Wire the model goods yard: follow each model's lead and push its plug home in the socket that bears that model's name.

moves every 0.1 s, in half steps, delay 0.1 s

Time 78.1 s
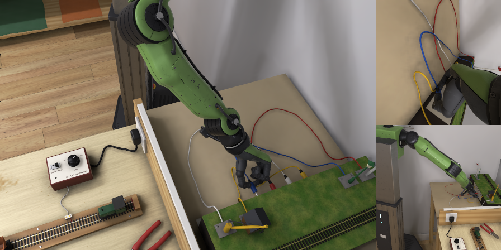C557 R558699335512567427589526538002t518534606i519557608m506545564r490542557e486607383

R505500490501500494500
R503500490501502494500
hold
R502500496500500498500t500505498i501493497r500501500
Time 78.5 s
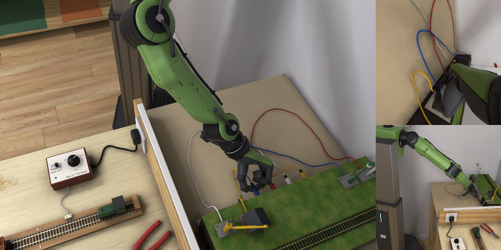C557 R558699333514568428590522538002t518534606i519557608m506545564r490542557e486609384

Rt500506498
Rt500507497i501492496m500500499
Rt500509496i501490495r500500499
R500500498500500500500t500510495
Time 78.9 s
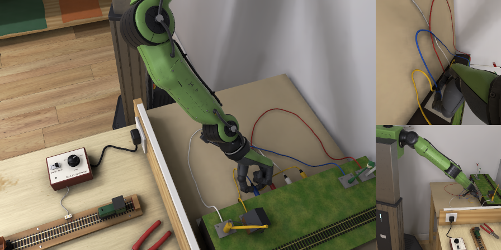C557 R559699333515568428590521539002t518534606i519557608m506545563r490543556e486609384

R498500500
R497500506502498502500
R495500512502498504500i502489494
R493500515t500508497i502491496
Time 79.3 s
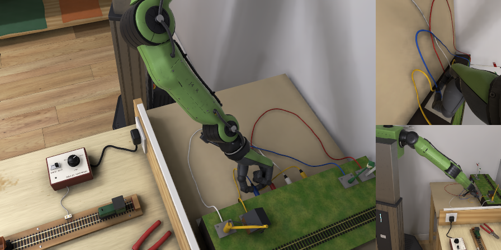C557 R558699334515569429589522540002t518534606i518557608m506545563r490543556e486608384

R495500512502500504500t500505498i501494497
R497498508
Rr500500501
Rm500500501
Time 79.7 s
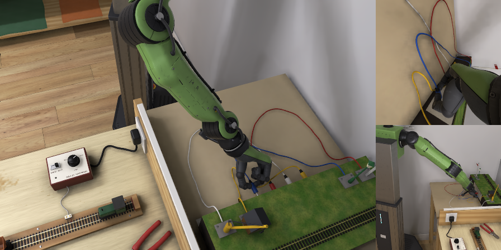C557 R557699336513570430589523540002t518533607i518557609m506545563r490543556e486607383

hold
hold
R502498500502500498500
R504498496502502498500
R503498492502502496500
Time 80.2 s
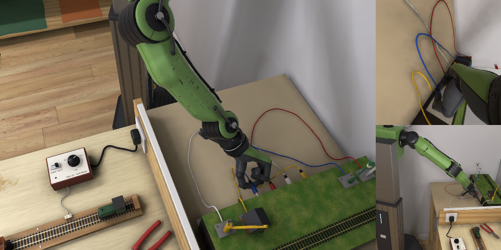C557 R558699336514570430589522540002t518533607i518557609m506545564r490543556e486607383

R503498490503502494500
R503498490503500494500
R505500490501500494500
R503500492
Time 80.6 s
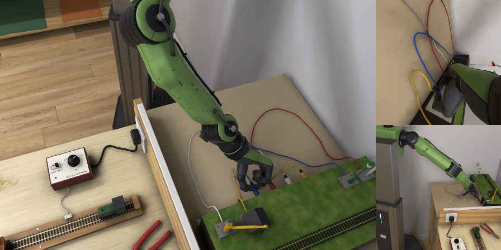C557 R558699334516571432590518540002t518533607i518557609m506545564r490543556e486608384

R502500496500500498500t500506497i501494497
Rt500507497i501493497
Rt500508496i502492496m500500499
Rt500509496i502491496r500500499
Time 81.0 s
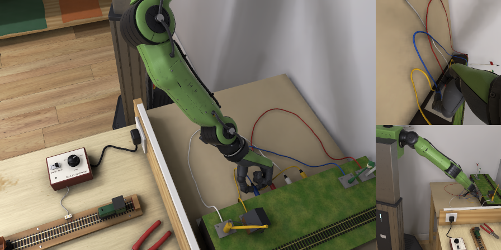C557 R559699333517571432590517540002t518533607i518557608m506545564r490543556e486609384

Rt500510495i502490495
R502498496500500498500t501516491i503485490m500500501r500500501
R501498494t502523485i504479484r500500501
R501498494502500498500
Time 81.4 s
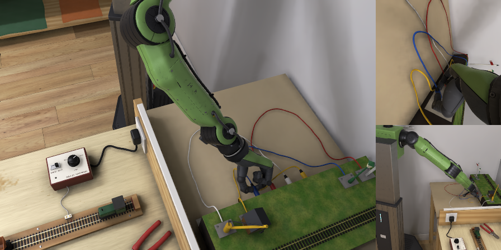C557 R559699333517571432590516540002t519533607i518556608m506545563r490543556e486609384

R500500494r500500499
R499500492500500498500m500500499
R499498492500500498500
R499498490
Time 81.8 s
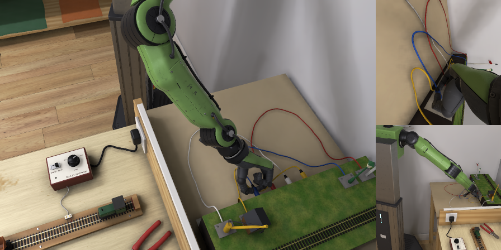C557 R559699332518571432591514540002t519533607i519556608m506545563r490543556e487610384

R499498488502500496500
R499500484
R499498482500502496500
R500498482500502496500
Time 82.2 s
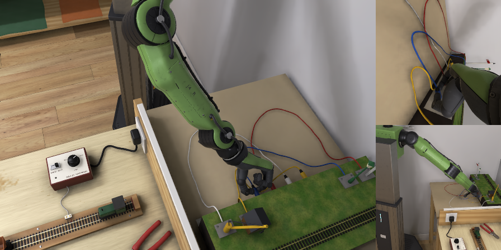C557 R559699332521572433591512540002t519533607i519556608m506545563r490543556e487611385

R500498482502502496500
R499500482502500496500
R499500484502500496500
hold
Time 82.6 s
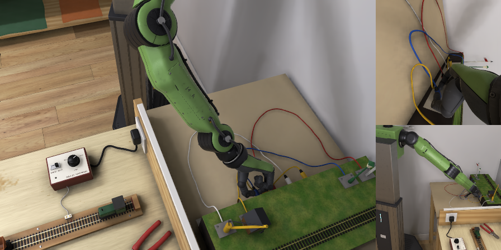C557 R560699330523572434591508540002t520534607i519557608m506545563r490543556e487612385

hold
R499500492500500502500t500523485
R500500500502498502500t500520489i504482488m500500501r500500501
R500500500t498509496i501495495m500499506r500499505
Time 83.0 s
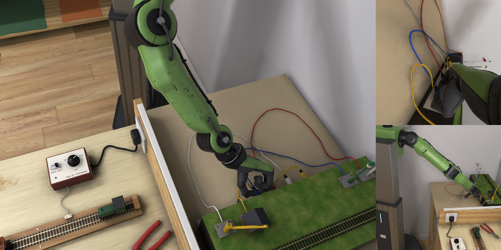C557 R560699330523572435591507540002t520534607i519556608m506545563r490543556e487612385

Rt497497500i499507499m500499509r500500507
Rt497493501i499510499m500499509r500498508
R502496502t497491502i498511501m500501504r500498506
R502486506500498506500t499494500i499506501m500500502
